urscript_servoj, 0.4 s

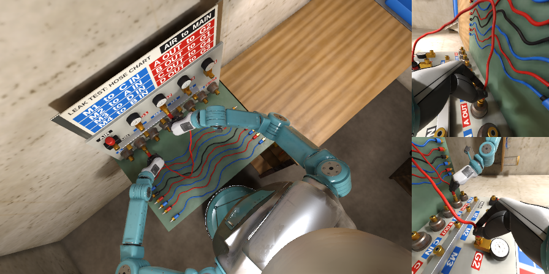R joints 53 13 -42 101 39 -71 -48, 559 0 1134, 70 -2 -71, 3 100 1, 0, tips 13 37 125, 18 48 124, 6 45 63. L joints 49 46 -69 92 70 -25 -68, 547 170 936, 67 0 -74, 0 100 0, 0, tips 14 -39 124, 16 -57 126, 7 -44 65. Torso joints 411. Base. Camera 235 106 2104, 19 -16 -97, -64 -77 0
servoj([0.9326, 0.2260, -0.7372, 1.7607, 0.6850, -1.2359, -0.8377]) # right
rq_move(255) # right
set_thumb([0.013, 0.037, 0.125]) # right
set_index([0.018, 0.048, 0.124]) # right
set_middle([0.006, 0.045, 0.063]) # right
servoj([0.8603, 0.8062, -1.2064, 1.5986, 1.2206, -0.4382, -1.1933]) # left
rq_move(255) # left
set_thumb([0.014, -0.039, 0.124]) # left
set_index([0.016, -0.057, 0.126]) # left
set_middle([0.007, -0.044, 0.065]) # left
set_torso([0.411])
set_base([0.000, 0.000, 0.0000])

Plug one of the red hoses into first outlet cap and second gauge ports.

servoj([0.9320, 0.2258, -0.7385, 1.7538, 0.6884, -1.2312, -0.8437]) # right
set_thumb([0.016, 0.030, 0.124]) # right
set_index([0.015, 0.063, 0.126]) # right
set_middle([0.006, 0.044, 0.070]) # right
servoj([0.8538, 0.8100, -1.2082, 1.6035, 1.2172, -0.4236, -1.2065]) # left
rq_move(217) # left
set_thumb([0.015, -0.027, 0.124]) # left
set_index([0.015, -0.068, 0.125]) # left
set_middle([0.006, -0.044, 0.073]) # left
set_base([0.000, 0.000, -0.0001])
